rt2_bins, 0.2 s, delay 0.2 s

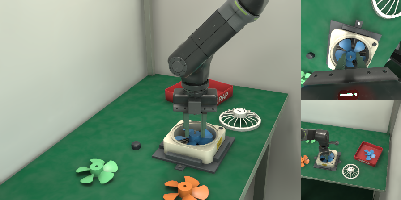R 529 -78 53, 0 0 -100, -94 -35 0, 31. Camera 189 752 584, 45 -78 -43, -88 -47 -5

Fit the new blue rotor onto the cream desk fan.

0 128 128 128 128 128 128 144
